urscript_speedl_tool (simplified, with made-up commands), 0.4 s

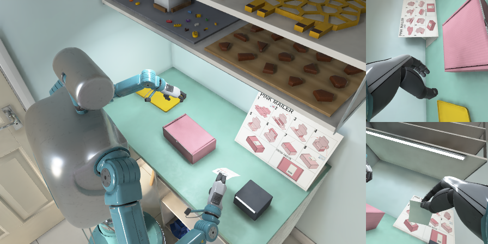R 124 979 621, 23 38 89, 34 -89 30, 0, tips 16 43 124, 18 53 125, 6 45 63. L -69 977 1092, 4 89 44, -99 -1 12, 49, tips 15 -17 124, 21 -81 125, 4 -82 125. Base. Camera 1962, -2 73 69, 100 3 0

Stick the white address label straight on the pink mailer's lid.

right: speedl(in_tool([0.163, 0.027, 0.166, -0.03, -0.03, 0.00]), a=5)
right: rq_move(255)
right: set_thumb([0.000, 0.000, 0.000])
right: set_index([0.000, 0.000, 0.000])
right: set_middle([0.000, 0.000, 0.000])
left: speedl(in_tool([-0.006, -0.034, -0.015, 0.15, 0.10, 0.34]), a=5)
left: rq_move(170)
left: set_thumb([0.000, -0.004, 0.000])
left: set_index([0.000, 0.015, 0.000])
left: set_middle([0.000, 0.016, 0.000])
set_base([0.000, 0.000, 0.000])
